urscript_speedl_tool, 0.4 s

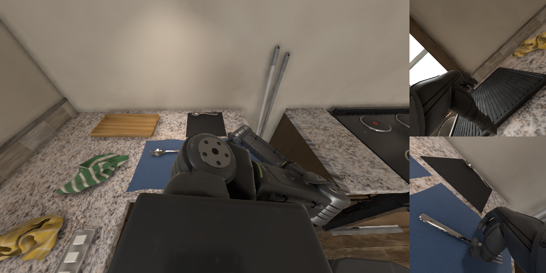R 137 572 486, 0 100 0, -4 0 100, 9, tips 15 24 90, 15 55 92, 6 37 62, -8 34 55, -18 33 50. L -384 489 -283, -52 85 4, 85 53 -6, 81, tips 13 10 103, 18 -89 104, 3 -90 105, -11 -90 102, -24 -88 86. Base. Head -86 46. Camera 1513, 0 72 70, 100 0 0

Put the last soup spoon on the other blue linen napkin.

speedl(in_tool([0.051, 0.150, -0.040, 0.00, 0.00, 0.00]), a=5) # right
rq_move(225) # right
set_thumb([0.000, 0.000, 0.000]) # right
set_index([0.000, 0.000, 0.000]) # right
set_middle([0.000, 0.000, 0.000]) # right
set_ring([0.000, 0.000, 0.000]) # right
set_little([0.000, 0.000, 0.000]) # right
speedl(in_tool([-0.001, 0.000, 0.000, 0.00, 0.00, 0.00]), a=5) # left
rq_move(0) # left
set_thumb([0.000, 0.000, 0.000]) # left
set_index([0.000, 0.000, 0.000]) # left
set_middle([0.000, 0.000, 0.000]) # left
set_ring([0.000, 0.000, 0.000]) # left
set_little([0.000, 0.000, 0.000]) # left
set_base([0.000, 0.000, 0.000])
set_head([0.00, 0.00])
